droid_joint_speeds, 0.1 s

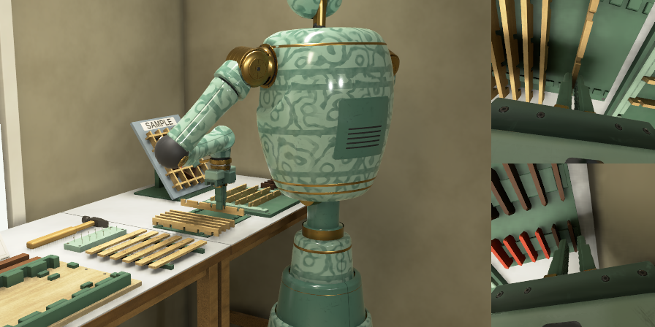R joints 31 25 -28 82 68 -118 32, 484 -292 46, 5 -8 -100, 47 -88 9, 16. L joints 8 48 -48 130 71 -113 124, 241 219 46, 0 0 -100, 46 -89 0, 6. Torso joints 413. Base. Camera -1448 1176 569, 83 -52 -20, -53 -85 0

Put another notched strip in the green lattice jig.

[0.00, 0.00, 0.00, 0.00, 0.00, 0.00, 0.00, 0.86, 0.32, -0.24, -0.23, 0.06, 0.28, -0.46, -0.12, 1.00, 0.000, 0.000, 0.000, 0.00]
